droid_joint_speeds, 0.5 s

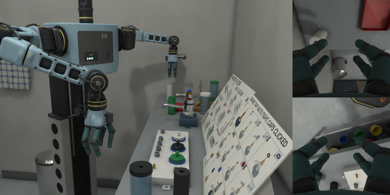R joints 101 61 -124 118 83 -66 -48, 399 -248 101, 0 0 -100, -26 97 0, 50, tips 18 -33 131, 19 33 131, -19 33 131, -19 -33 131. L joints 82 138 -93 90 -83 82 -108, 72 681 197, 1 -1 -100, 51 -86 2, 50, tips 18 33 131, 19 -33 131, -19 -33 131, -19 33 131. Torso joints 785. Base. Camera 1007 -755 464, -61 75 -24, 78 63 0

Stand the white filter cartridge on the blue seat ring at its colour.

[0.00, 0.00, 0.00, 0.00, 0.00, 0.00, 0.00, 0.54, 0.000, 0.000, 0.000, 0.000, 0.000, 0.000, 0.000, 0.000, 0.000, 0.000, 0.000, 0.000, 0.16, -0.20, -0.28, -0.66, 0.05, -0.12, -0.48, 0.55, 0.000, 0.000, 0.000, 0.000, 0.000, 0.000, 0.000, 0.000, 0.000, 0.000, 0.000, 0.000, 0.001, 0.000, 0.000, 0.000]
